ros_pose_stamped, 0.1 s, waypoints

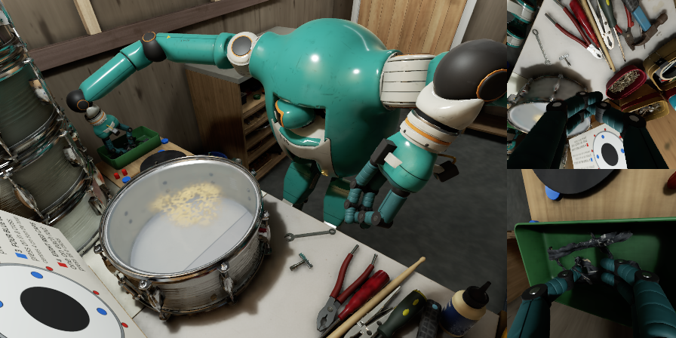R 398 -609 794, -34 -3 -94, 94 7 -34, 26, tips 0 -22 145, 12 21 146, -12 21 146. L 410 291 1028, 31 -26 -91, 74 67 6, 0, tips 0 -1 139, 12 7 141, -12 1 145. Base. Camera 718 377 1378, -55 -54 -64, -65 75 -7
right_pose: {position: {x: 0.3980, y: -0.6093, z: 0.7941}, orientation: {x: -0.669, y: -0.723, z: 0.126, w: 0.117}}
right_gripper: {position: 0.0260}
right_thumb: {thumb_x: 0.0000, thumb_y: -0.0221, thumb_z: 0.1453}
right_index: {index_x: 0.0115, index_y: 0.0208, index_z: 0.1464}
right_middle: {middle_x: -0.0115, middle_y: 0.0213, middle_z: 0.1465}
left_pose: {position: {x: 0.4101, y: 0.2905, z: 1.0280}, orientation: {x: 0.402, y: 0.892, z: -0.055, w: 0.200}}
left_gripper: {position: 0.0000}
left_thumb: {thumb_x: 0.0000, thumb_y: -0.0007, thumb_z: 0.1393}
left_index: {index_x: 0.0115, index_y: 0.0073, index_z: 0.1407}
left_middle: {middle_x: -0.0115, middle_y: 0.0005, middle_z: 0.1453}
base: {forward: 0.0000, left: 0.0000, turn_left: 0.000}

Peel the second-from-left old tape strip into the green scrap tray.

right_pose: {position: {x: 0.3910, y: -0.6124, z: 0.7944}, orientation: {x: -0.665, y: -0.718, z: 0.149, w: 0.140}}
right_gripper: {position: 0.0267}
right_thumb: {thumb_x: 0.0000, thumb_y: -0.0216, thumb_z: 0.1452}
right_index: {index_x: 0.0115, index_y: 0.0204, index_z: 0.1465}
right_middle: {middle_x: -0.0115, middle_y: 0.0214, middle_z: 0.1464}
left_pose: {position: {x: 0.4102, y: 0.2903, z: 1.0280}, orientation: {x: 0.402, y: 0.892, z: -0.055, w: 0.200}}
left_thumb: {thumb_x: 0.0000, thumb_y: 0.0059, thumb_z: 0.1421}
left_index: {index_x: 0.0115, index_y: -0.0058, index_z: 0.1473}
left_middle: {middle_x: -0.0115, middle_y: -0.0068, middle_z: 0.1483}
base: {forward: 0.0000, left: 0.0003, turn_left: 0.001}
